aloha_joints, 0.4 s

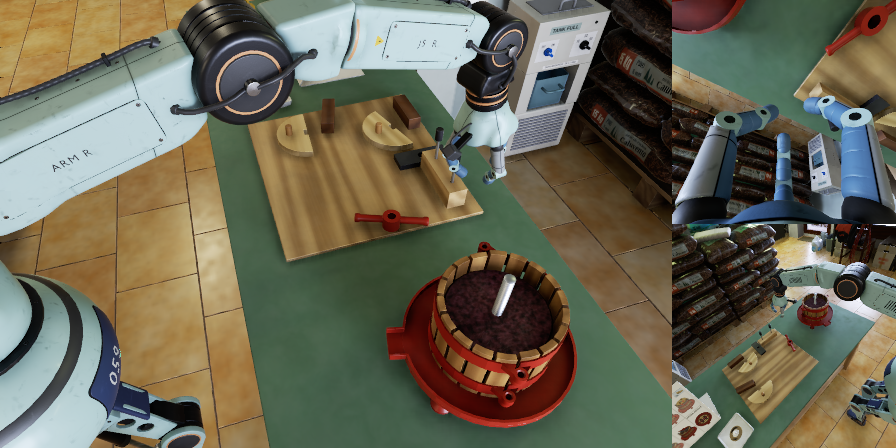R joints -10 66 35 -3 64 -79, 727 119 925, 18 0 -98, 1 100 0, 40, tips 0 -16 146, 29 17 147, -29 17 146. Torso joints 302. Base. Camera 320 -419 1491, 17 65 -74, 96 -29 -3
[-0.169, 1.143, 0.612, -0.050, 1.109, -1.373, 0.28, 0.000, -0.016, 0.146, 0.029, 0.017, 0.147, -0.029, 0.017, 0.146, 0.302, 0.000, 0.000, 0.000]

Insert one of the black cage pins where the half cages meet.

[-0.171, 1.143, 0.613, -0.052, 1.109, -1.370, 0.28, 0.000, -0.016, 0.146, 0.029, 0.017, 0.147, -0.029, 0.017, 0.146, 0.302, 0.003, 0.064, 0.001]
